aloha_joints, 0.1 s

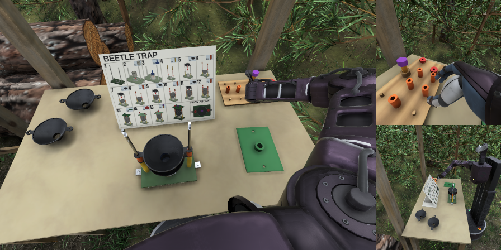R joints 72 66 -113 83 30 -64 169, 491 -509 72, 54 -13 -83, -24 -97 -1, 42, tips 13 12 105, 20 67 105, 5 67 105, -8 34 55, -18 33 50. Torso joints 668. Base. Camera 116 -30 636, 51 -20 -84, -37 -93 0
[1.259, 1.147, -1.965, 1.456, 0.517, -1.109, 2.948, 0.52, 0.013, 0.012, 0.105, 0.020, 0.067, 0.105, 0.005, 0.067, 0.105, -0.008, 0.034, 0.055, -0.018, 0.033, 0.050, 0.668, 0.000, 0.000, 0.000]

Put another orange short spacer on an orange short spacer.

[1.216, 1.140, -1.912, 1.432, 0.508, -1.120, 2.949, 0.53, 0.013, 0.012, 0.105, 0.020, 0.067, 0.105, 0.005, 0.067, 0.105, -0.008, 0.033, 0.055, -0.018, 0.033, 0.050, 0.668, 0.000, 0.000, 0.000]
